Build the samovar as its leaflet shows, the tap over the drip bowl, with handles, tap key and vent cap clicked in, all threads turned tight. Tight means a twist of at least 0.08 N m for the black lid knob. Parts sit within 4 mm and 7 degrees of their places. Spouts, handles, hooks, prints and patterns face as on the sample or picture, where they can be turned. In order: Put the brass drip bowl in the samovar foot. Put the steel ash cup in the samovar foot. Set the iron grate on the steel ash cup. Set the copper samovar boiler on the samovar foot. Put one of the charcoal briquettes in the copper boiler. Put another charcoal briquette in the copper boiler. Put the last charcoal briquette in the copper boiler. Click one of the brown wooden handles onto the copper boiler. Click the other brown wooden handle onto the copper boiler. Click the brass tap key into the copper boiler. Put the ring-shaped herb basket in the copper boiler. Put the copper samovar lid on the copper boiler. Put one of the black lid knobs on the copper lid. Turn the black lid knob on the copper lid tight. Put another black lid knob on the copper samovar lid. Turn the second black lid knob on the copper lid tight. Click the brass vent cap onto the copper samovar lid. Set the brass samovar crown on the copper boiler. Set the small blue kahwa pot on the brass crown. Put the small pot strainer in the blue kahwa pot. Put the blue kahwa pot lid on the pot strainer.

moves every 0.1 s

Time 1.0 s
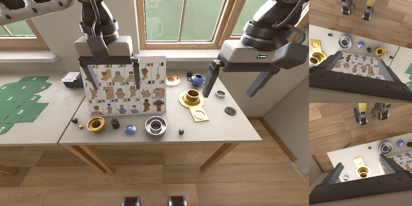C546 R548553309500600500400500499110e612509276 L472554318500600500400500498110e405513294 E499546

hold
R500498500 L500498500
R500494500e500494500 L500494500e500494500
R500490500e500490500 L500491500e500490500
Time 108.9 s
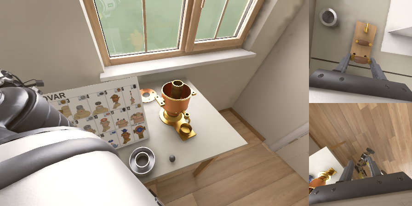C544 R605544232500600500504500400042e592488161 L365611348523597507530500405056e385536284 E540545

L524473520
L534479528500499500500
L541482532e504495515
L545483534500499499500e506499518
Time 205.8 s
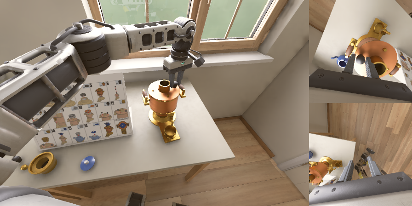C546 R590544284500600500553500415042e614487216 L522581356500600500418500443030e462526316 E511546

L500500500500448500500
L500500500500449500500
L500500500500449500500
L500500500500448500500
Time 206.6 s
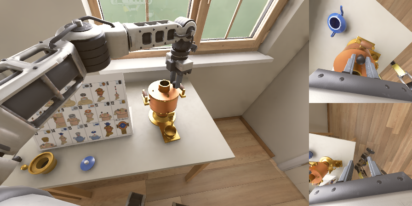C546 R590544284500600500553500415042e614487216 L522581356500600500546500411030e462525316 E511546

L500500500500449500500
L500500500500448500500
L500500500500448500500
L500500500500449500500
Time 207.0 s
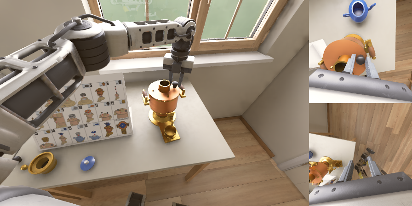C546 R590544284500600500553500415042e614487216 L522581356500600500597500478030e462524316 E511546

L500500500500449500500
L500500500500448500500
L500500500500448500500
L500500500500449500500
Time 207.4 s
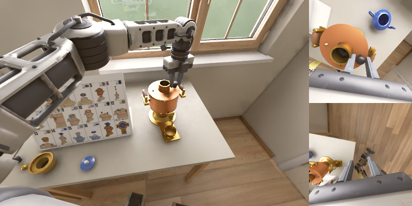C546 R590544284500600500553500415042e614487216 L522581356500600500586500552030e462524316 E511546

L500500500500449500500
L500500500500449500500
L500500500500449500500
L500500500500452500500
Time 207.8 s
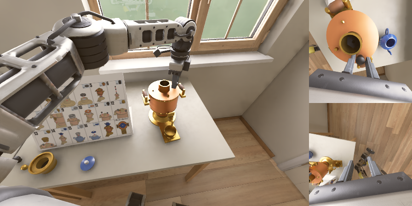C546 R590544284500600500553500415042e614487216 L522581356500600500535500594030e462523316 E511546

L500500500500470500500
L500500500500489500486
hold
hold
hold
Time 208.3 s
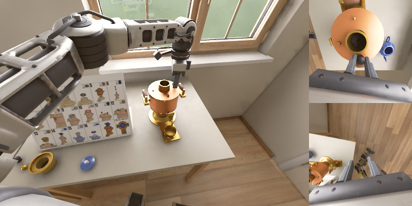C546 R590544284500600500553500415042e614487216 L522581356500600500509500600024e462523316 E511546

L500500500500504500500
L500501500500521500500
L500502500500540500500
L500503500500550500500
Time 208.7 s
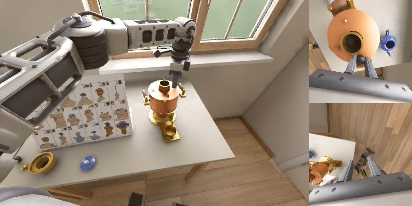C546 R590544284500600500553500415042e614487216 L522581356500600500538500592024e462523316 E511546

L500503500500552500500
L500503500500552500500
L500503499500552500500
L500503499500552500500
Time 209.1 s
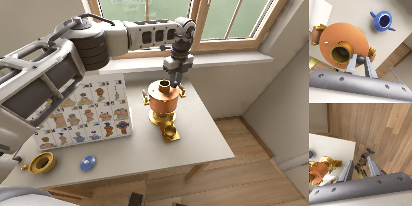C546 R590544284500600500553500415042e614487216 L522581356500600500592500539024e462524316 E511546

L500503500500552500500
L500503500500551500500
L500503500500551500500
L500503500500552500500
